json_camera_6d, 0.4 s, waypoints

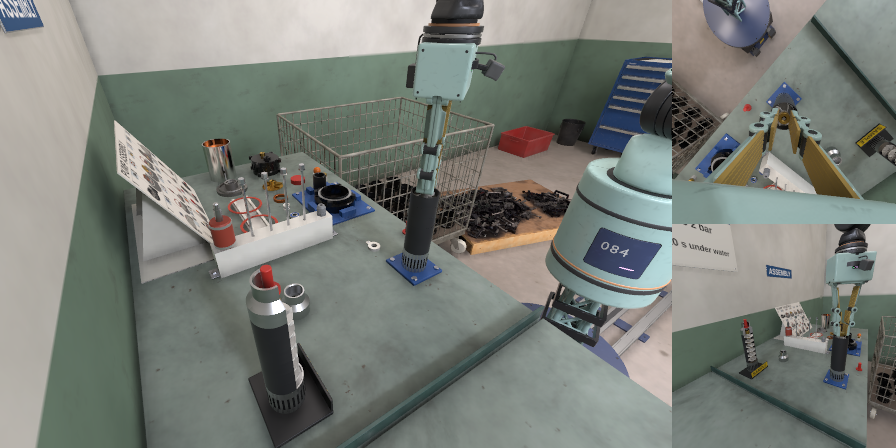R 184 -90 636, 1 83 55, -40 51 -76, 21. Base. Camera 508, -1 -83 -55
{"arm": {"position": [0.184, -0.090, 0.636], "rotation": [0.916, 0.216, -0.339, -0.402, 0.506, -0.763], "gripper": 0.021}, "base": [0.000, 0.000, 0.000]}

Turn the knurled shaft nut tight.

{"arm": {"position": [0.184, -0.090, 0.635], "rotation": [0.467, 0.485, -0.739, -0.884, 0.262, -0.386], "gripper": 0.012}, "base": [0.000, 0.000, 0.000]}
